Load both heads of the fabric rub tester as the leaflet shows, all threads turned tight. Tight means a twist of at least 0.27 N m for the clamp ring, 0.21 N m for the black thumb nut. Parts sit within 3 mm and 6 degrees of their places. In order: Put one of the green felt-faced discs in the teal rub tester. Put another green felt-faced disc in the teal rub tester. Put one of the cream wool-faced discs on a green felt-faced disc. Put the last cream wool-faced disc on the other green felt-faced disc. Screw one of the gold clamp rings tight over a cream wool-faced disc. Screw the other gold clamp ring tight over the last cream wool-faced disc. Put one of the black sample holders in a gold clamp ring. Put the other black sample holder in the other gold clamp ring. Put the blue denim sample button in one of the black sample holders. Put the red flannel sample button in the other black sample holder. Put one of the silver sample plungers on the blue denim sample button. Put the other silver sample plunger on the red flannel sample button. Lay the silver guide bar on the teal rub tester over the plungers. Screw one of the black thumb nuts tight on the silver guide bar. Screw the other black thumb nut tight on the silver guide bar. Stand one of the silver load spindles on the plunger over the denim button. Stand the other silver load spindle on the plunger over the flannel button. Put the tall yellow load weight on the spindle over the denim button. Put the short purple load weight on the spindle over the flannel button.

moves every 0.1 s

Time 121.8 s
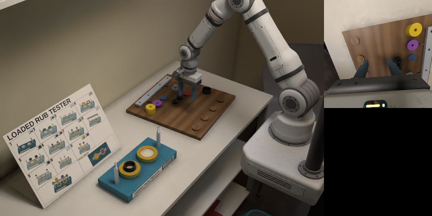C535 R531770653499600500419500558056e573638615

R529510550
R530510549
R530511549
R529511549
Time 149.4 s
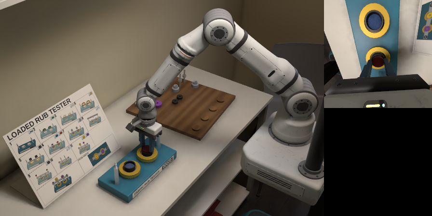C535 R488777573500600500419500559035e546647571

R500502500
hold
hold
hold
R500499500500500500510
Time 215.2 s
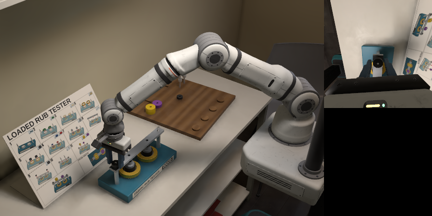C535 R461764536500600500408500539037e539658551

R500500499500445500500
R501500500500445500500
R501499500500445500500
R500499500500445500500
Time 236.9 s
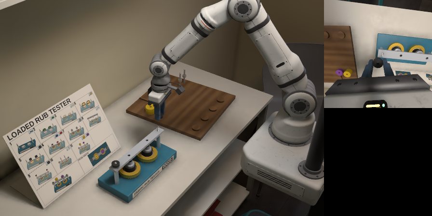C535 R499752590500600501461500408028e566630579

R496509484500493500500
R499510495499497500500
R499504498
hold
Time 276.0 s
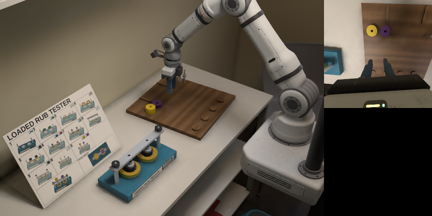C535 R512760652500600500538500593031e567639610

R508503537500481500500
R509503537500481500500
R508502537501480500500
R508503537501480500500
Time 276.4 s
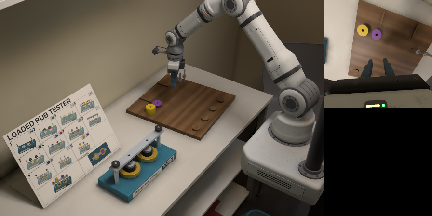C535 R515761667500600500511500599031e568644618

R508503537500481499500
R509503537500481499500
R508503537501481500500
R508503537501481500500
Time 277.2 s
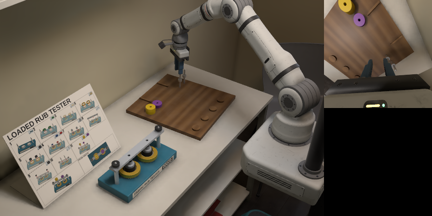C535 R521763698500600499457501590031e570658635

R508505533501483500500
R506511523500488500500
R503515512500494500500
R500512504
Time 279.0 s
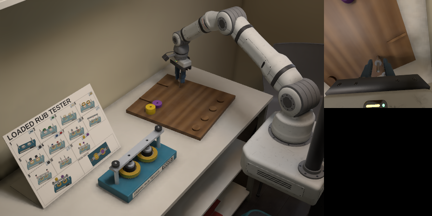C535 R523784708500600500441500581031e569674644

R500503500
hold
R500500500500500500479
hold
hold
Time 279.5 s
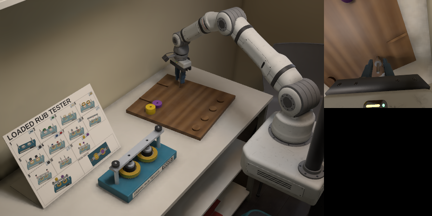C535 R523784708500600500441500581024e568675645

hold
hold
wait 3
R500491500
R500482499
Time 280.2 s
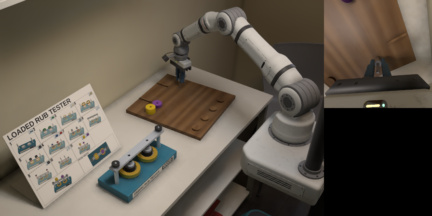C535 R523783708500600500441500581019e569674644

R498471493
R495467484500499500500
R489473469500498500500
R485483455499497500500
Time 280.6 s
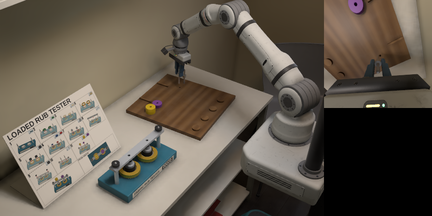C535 R521772702500600501440499580019e569664639

R483490447499497500500
R482490447500497500500
R482490447500497500500
R482490447499497500500
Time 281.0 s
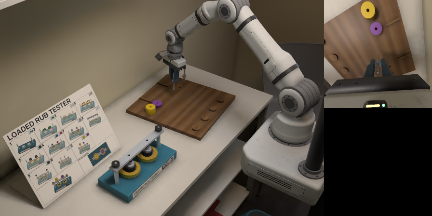C535 R514768680500600501437499577019e566653627

R482490447499497500500
R482489447500497500500
R483489447500497500500
R483490447499497500500
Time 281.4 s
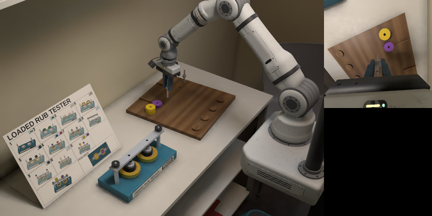C535 R507763658500600501433499575019e563645614

R482490447499497500500
R482490447499497500500
R482490447500497500500
R482490447500497500500
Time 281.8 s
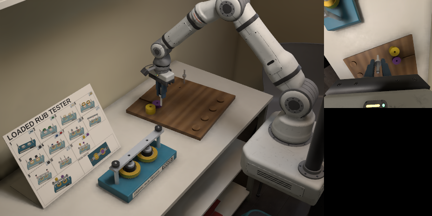C535 R500760636500600500430500572019e561640602

R482490447500497500500
R483490447499497500500
R483490447499497500500
R482490448499497500500
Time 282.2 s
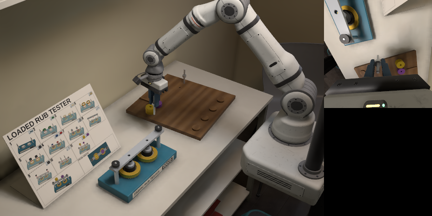C535 R494756617500600500428500569019e559637591

R482490447500497500500
R482490447500497501500
R483490447500497501500
R482490448499497500500
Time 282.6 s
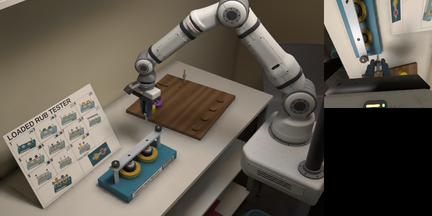C535 R486752592500600501424499565019e558636580

R482490448499496500500
R482491447
R482490447500497500500
R482490447500497500500
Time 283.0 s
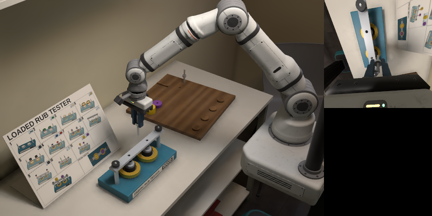C535 R479748571500600500422500562019e555637569

R483491449499497500500
R485494453499497500500
R490503468
R494512483
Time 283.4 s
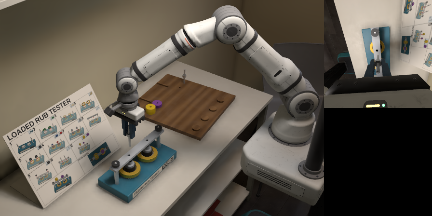C535 R473746552500600500419500559019e552641561

R498511495
hold
hold
hold
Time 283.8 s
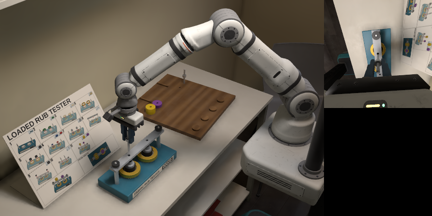C535 R472749551500600500419500559019e551642560

hold
R500507500
R501514499
R501516499
R500512500
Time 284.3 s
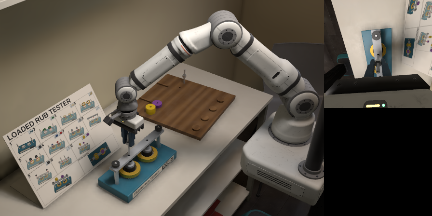C535 R472753550500600500419500559019e549644560

R500518500
R500526500
R500525500
R500516500
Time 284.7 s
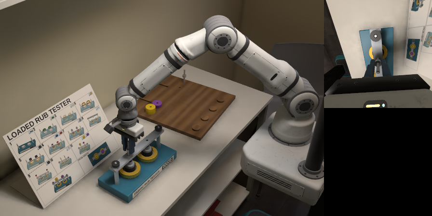C535 R472762550501600500419501559019e546648559

R500508500
R501504500
hold
hold
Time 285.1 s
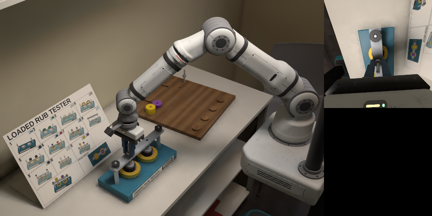C535 R472764551500600500419500559018e545649559

R500500500500500500510
hold
hold
hold
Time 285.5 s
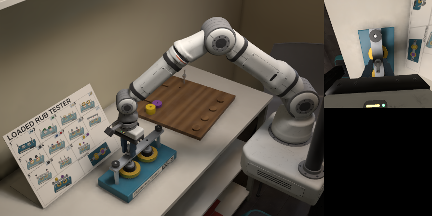C535 R472764551500600500419500559028e545649559

hold
hold
hold
hold
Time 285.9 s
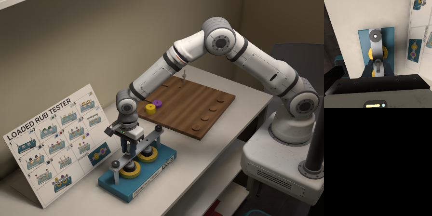C535 R472764551500600500419500559028e545649559

hold
hold
R500491500
R500481500
R501471500
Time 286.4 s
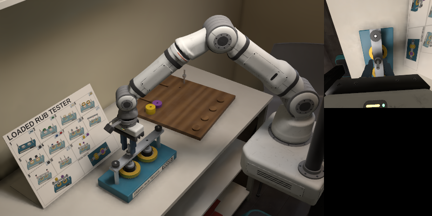C535 R472759551500600500419500559028e546647559

R501467502500500500503
R505471515
R510478530
R516490545
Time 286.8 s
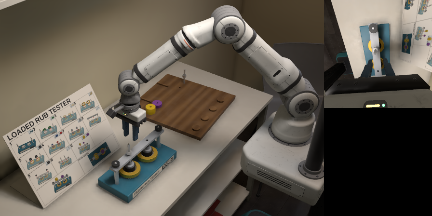C535 R475749559500600500419500559031e552641563

R519500551
R520506554
R519505555
R520505555
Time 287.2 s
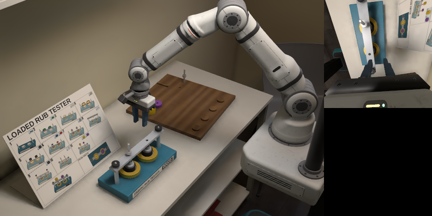C535 R483751581500600499419500559031e556637573

R519505555
R519505555
R519505555
R520505554
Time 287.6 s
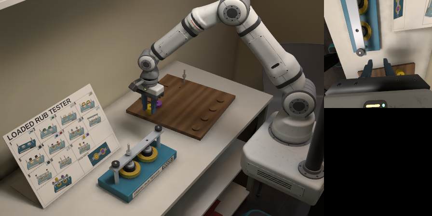C535 R490753604500600499419500559031e559635584

R520505554
R519505555
R519506555
R519506555
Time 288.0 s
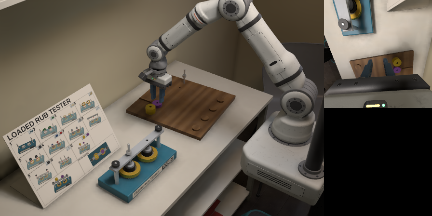C535 R498755626500600499419500559031e562636595

R520505555501500500500
R520505555
R520505554
R519505554
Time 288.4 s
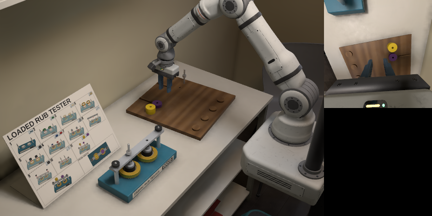C535 R506757649500600499419500559031e564639607

R519505554
R520505555
R520505555
R519505555
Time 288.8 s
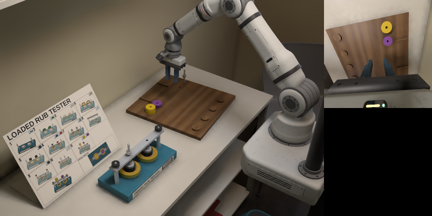C535 R514760672500600499419500559031e567645619

R519506554
R519506554
R520505555
R520505555
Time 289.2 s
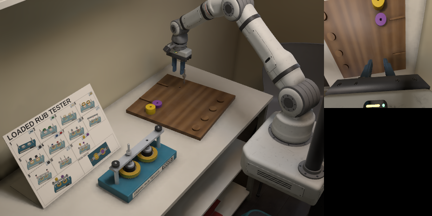C535 R521762694500600499419500559031e570653631

R519505554
R519506553
R517507549
R512512534
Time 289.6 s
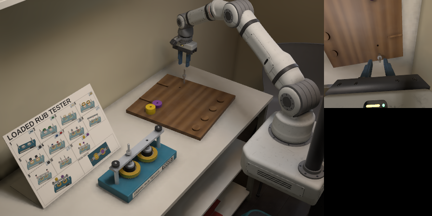C535 R528765715499600499419500559031e574666643

R506516517
R502512504
R501505501
hold
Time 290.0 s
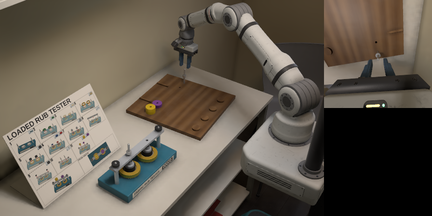C535 R529769718499600500419500559031e574671646

hold
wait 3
R499499499
hold
hold
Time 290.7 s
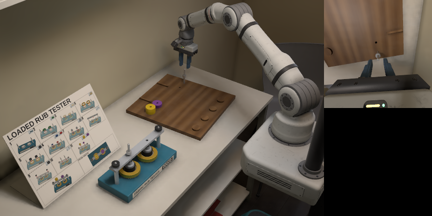C535 R529769718499600500419500559031e574671646

hold
R500512500
R500524500
R500532500
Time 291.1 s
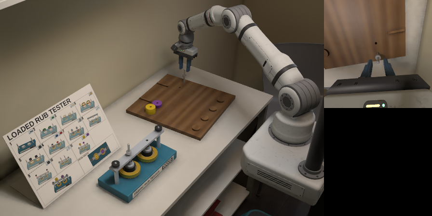C535 R529775718500600500419500559031e573674647

R500530500
R500522499
R500515499
R500507500
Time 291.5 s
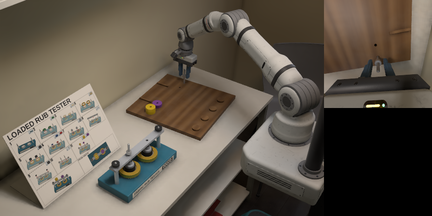C535 R529783717500600500419500559031e572679649

R500504500
R500501500
hold
R500499500500500499478
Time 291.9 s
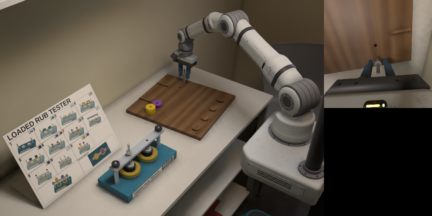C535 R529784718500600500419500559031e572680649

hold
hold
hold
hold
hold
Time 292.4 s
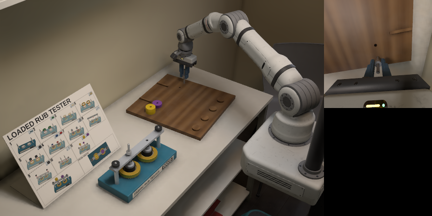C535 R529784718500600500419500559019e572680649

R500491500
R500481499
R500467498
R498461493
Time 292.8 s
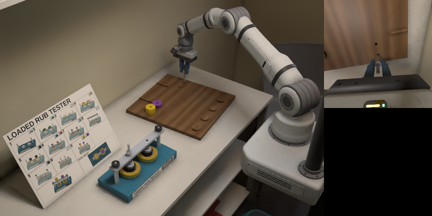C535 R529775717500600500419500559019e573676648

R493466477
R488477459
R485485448
R485488446
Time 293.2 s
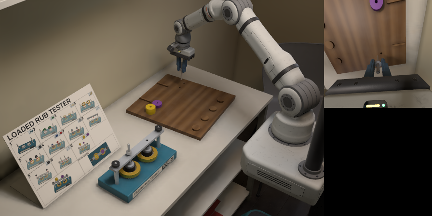C535 R525766703500600500419500559019e572661638

R485490447
R484491447
R484490446
R485490446
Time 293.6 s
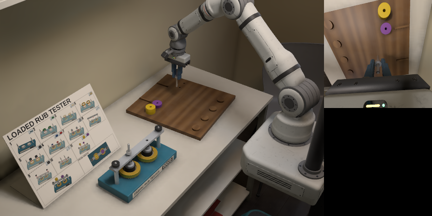C535 R518762678501600500419500559019e569649626

R485490447500500501500
R484491447
R484490447
R484490446
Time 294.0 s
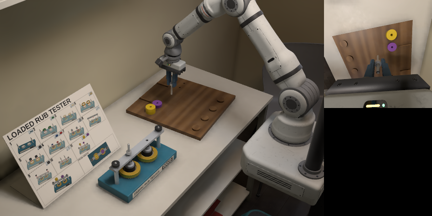C535 R512758656500600501419499559019e568641613

R485490446
R485491446
R484490447
R484490447
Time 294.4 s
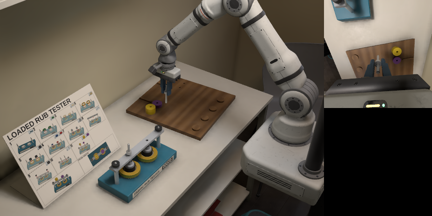C535 R505754634500600501419499559019e566635601

R484490447
R485491446
R485491447
R485491447
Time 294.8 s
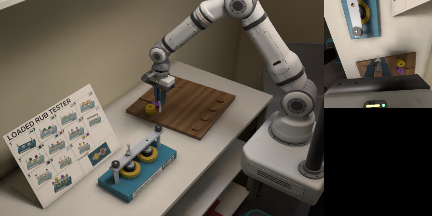C535 R499751612500600501419499559019e565632590

R484490447
R484490446
R484491446
R485491447
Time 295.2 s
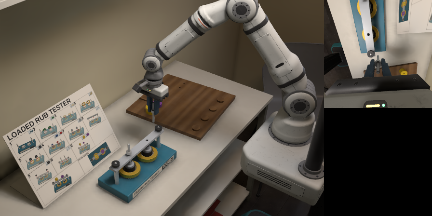C535 R494748592500600501419500559019e564631579

R485491448
R486493452
R490503467
R495512484
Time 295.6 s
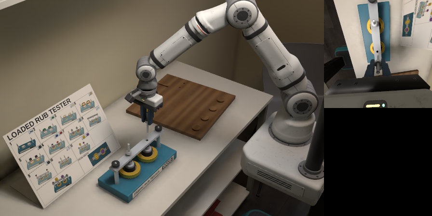C535 R488746573500600501419500559019e562631571

R498512495
hold
hold
hold
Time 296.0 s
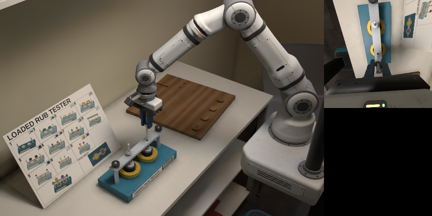C535 R488749572500600500419500559019e561633570

hold
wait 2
R500507500
R500514500
R500515500
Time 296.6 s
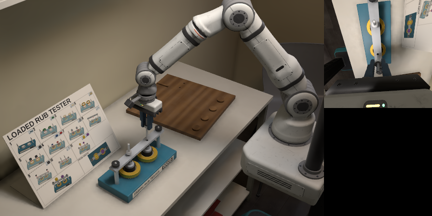C535 R488751572500600500419500559019e559634570

R500512500
R500518500
R500526500
R500525500
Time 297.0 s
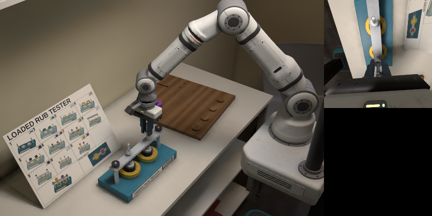C535 R488759572500600500419500559019e555637570

R500516500
R501508500
hold
R500501500
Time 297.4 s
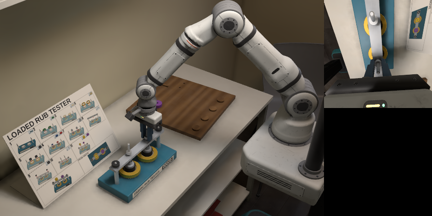C535 R488764572500600500419500559019e553639570

hold
hold
R500500500500500500510
hold
hold
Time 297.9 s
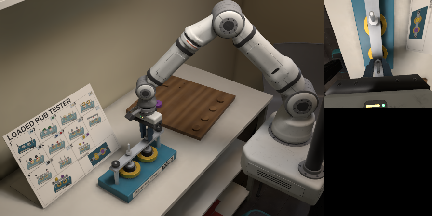C535 R488764572500600500419500559023e553640570

hold
hold
hold
hold
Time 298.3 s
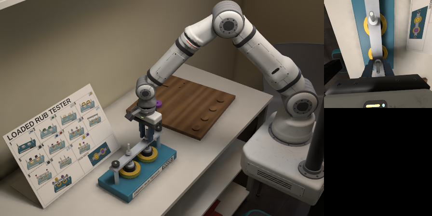C535 R488764572500600500419500559029e553640570

hold
hold
hold
R501491500
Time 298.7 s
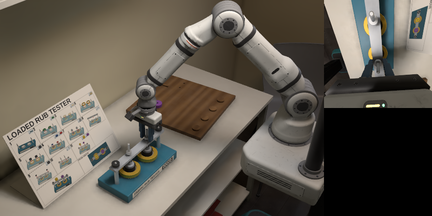C535 R488764572500600500419500559029e553640570

R501482500
R500472500
R500467501500500500528
R500465510
